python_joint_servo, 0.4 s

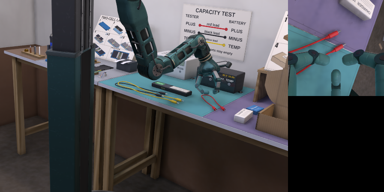R joints -47 18 100 -17 -88 154, 443 231 60, 26 -46 -85, -56 -79 26, 26, tips 0 -21 136, 19 11 136, -18 11 136. Torso joints 660. Base. Camera 354 -1216 512, -14 94 -32, 98 17 7
arm.servo_j([-0.818, 0.316, 1.750, -0.305, -1.529, 2.691])
arm.gripper.move(0.026)
arm.move_thumb(0.000, -0.021, 0.136)
arm.move_index(0.019, 0.011, 0.136)
arm.move_middle(-0.018, 0.011, 0.136)
torso.move(0.660)
base.move(0.000, 0.000, 0.000)

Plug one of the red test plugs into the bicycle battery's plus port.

arm.servo_j([-0.819, 0.322, 1.766, -0.305, -1.550, 2.685])
arm.move_index(0.019, 0.010, 0.136)
arm.move_middle(-0.019, 0.010, 0.136)
torso.move(0.641)
